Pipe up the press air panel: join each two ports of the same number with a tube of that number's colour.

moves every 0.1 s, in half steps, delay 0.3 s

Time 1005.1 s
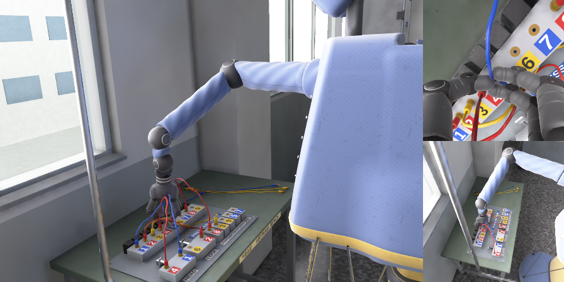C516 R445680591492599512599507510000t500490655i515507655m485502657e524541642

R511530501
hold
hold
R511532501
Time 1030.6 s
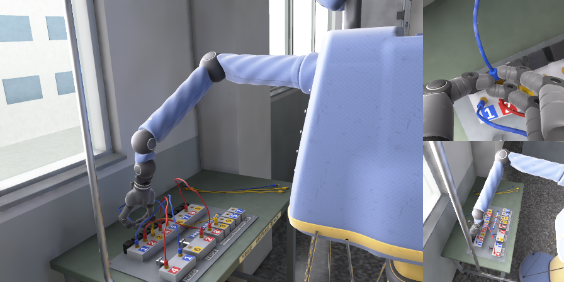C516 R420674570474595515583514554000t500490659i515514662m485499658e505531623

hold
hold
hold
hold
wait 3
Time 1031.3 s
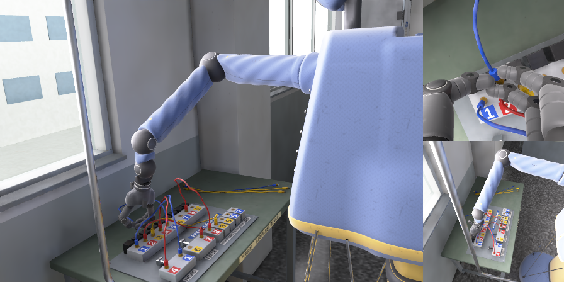C516 R420674570474595515583514554000t500490659i515514662m485499658e505531623

hold
hold
hold
R487500504t500516489i500482490m500494495
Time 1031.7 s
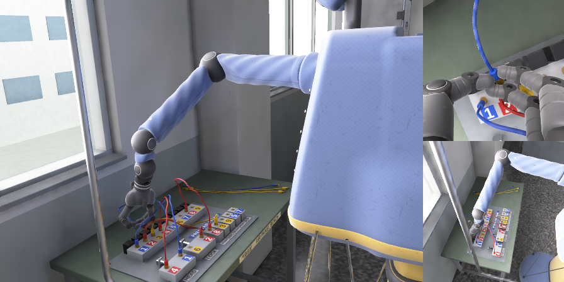C516 R420674570474595515583514554000t500490659i515514662m485499658e505531623

R471502509498500501500t500514491i500484492m500496497
R459508509495500504500t500512492i500485493m500497497e497516497
R452512507494500506500t500511492i500486493e497520497
R458510505493500504500
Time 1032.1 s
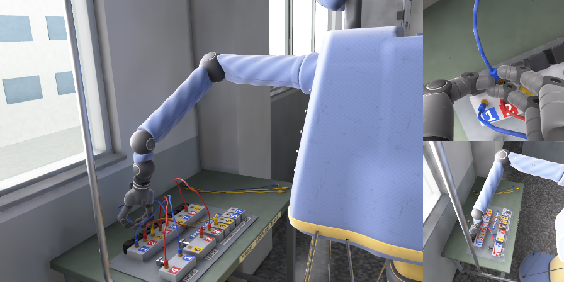C516 R417675571474595515583515554000t500490659i515515662m485499658e505532623

R469504501495500504500t500512492
R485502498t500511493m500498498
Rt500507495i500489495m500500499
Rt500506496i500490496m500501500
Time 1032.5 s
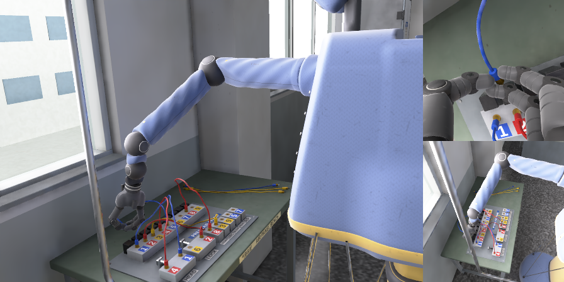C516 R407678573471595510583519553000t500490659i515515662m485499658e504535622

hold
hold
hold
hold
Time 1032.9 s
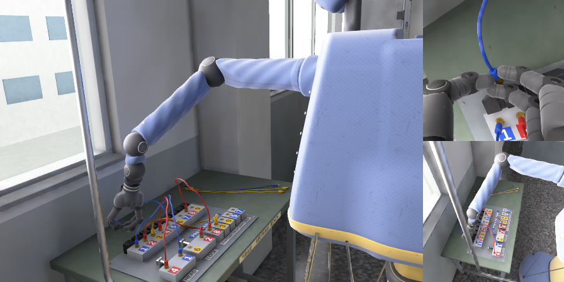C516 R407678573471595510583520553000t500490660i515515662m485500658e504535622

R512512490
R520526483501500502500
R518522484
R512510490
R508500493
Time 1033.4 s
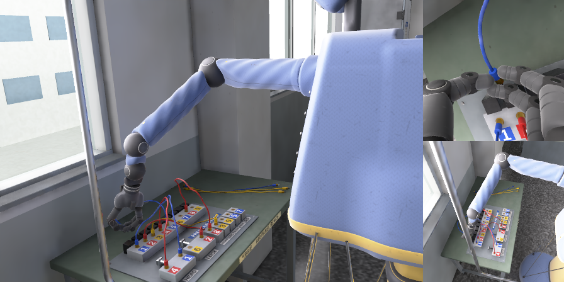C516 R408680572470595510583520553000t500490660i515515663m485500658e504538622

R508498493
R508496493
R508496493
R508496493
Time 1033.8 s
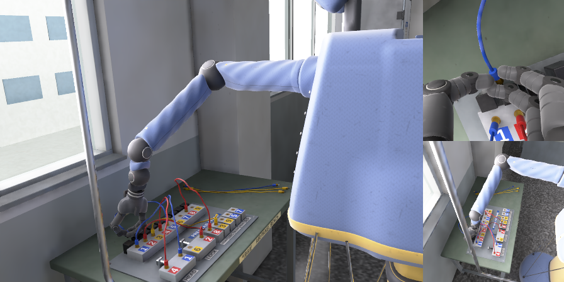C516 R411683570470595510582521553000t500490660i515515663m485500658e504539622

R510496493t500508495i500489494
R510492493t500509494i500488494m500499499
R512490492t500510493i500487493m500498498
R512492492t500511493i500486493m500497498
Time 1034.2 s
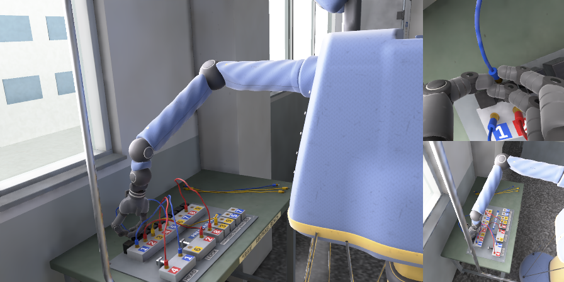C516 R412682569470595510582521553000t500489660i515515663m485500658e505538623

R512492490t500512492i500485492m500496498
Rt500513491m500496497
Ri500484491
R503498497
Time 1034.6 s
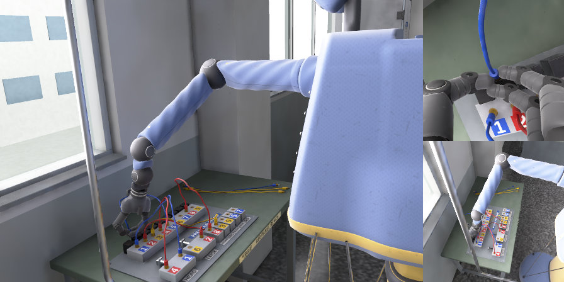C516 R414681568469595510582521553000t500489660i515516663m485500658e505537623

hold
hold
hold
hold
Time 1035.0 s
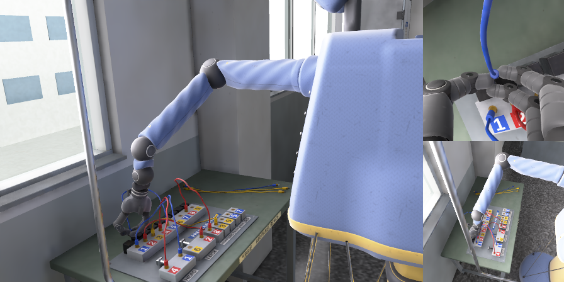C516 R414681568469595510582521553000t500489660i515516663m485500658e505537623

hold
hold
hold
hold
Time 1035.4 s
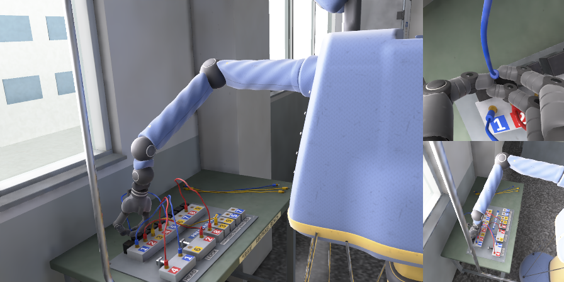C516 R414681568469595510582521553000t500489660i515516663m485500658e505537623

hold
hold
hold
hold
